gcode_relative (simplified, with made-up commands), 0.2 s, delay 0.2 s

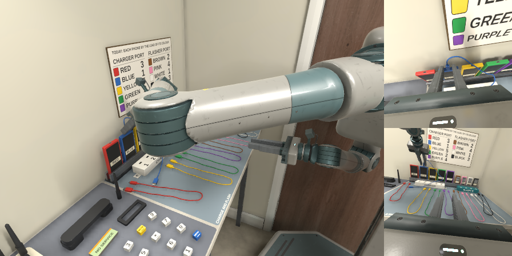R 371 133 113, 96 28 -10, 28 -96 1, 26. L 728 481 179, 67 25 -70, 34 -94 -1, 27. Base. Camera 6 815 569, 64 -61 -46, -69 -72 -1

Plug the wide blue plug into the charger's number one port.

T2 G91 G1 X-18.4 Y-4.6 Z10.5 A-0.8 B2.2 C-2.5 S26.7
